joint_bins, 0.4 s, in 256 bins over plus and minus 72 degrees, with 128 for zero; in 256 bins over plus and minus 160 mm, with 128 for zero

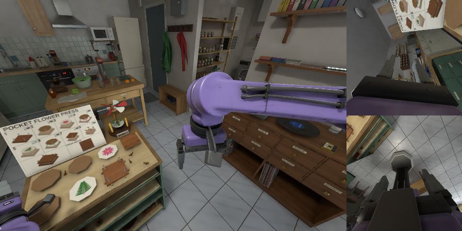R joints 152 41 67 119 -7 -108 102, 340 -114 1227, 0 0 -100, 0 -100 0, 94. L joints 157 45 -32 136 -45 118 1, 407 552 1086, 68 73 8, -31 38 -87, 48. Torso joints 803. Camera 137 -12 1537, 81 -11 -57, -14 -99 0

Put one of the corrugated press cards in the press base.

128 128 128 128 128 128 128 255 110 138 120 128 101 124 164 119 128
